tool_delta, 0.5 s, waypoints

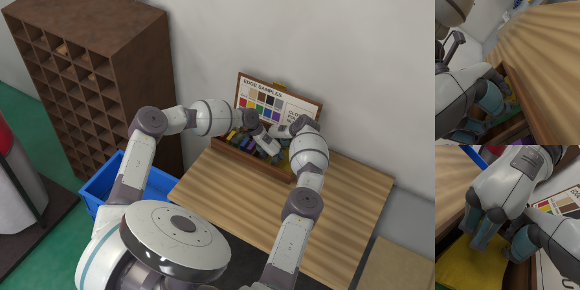R 265 1473 1232, 12 97 20, -83 -1 55, 18, tips 22 39 153, 30 77 154, 6 77 154. L 220 1472 1156, 12 97 19, -84 0 54, 19, tips 22 -38 153, 30 -78 155, 6 -77 154. Base. Camera 1524, 0 77 64, 100 1 0

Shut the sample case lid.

R497516473500500500499t500500500i500501500m500500500 L496519478500500500499t500500500i500500500m500500501 B500500500
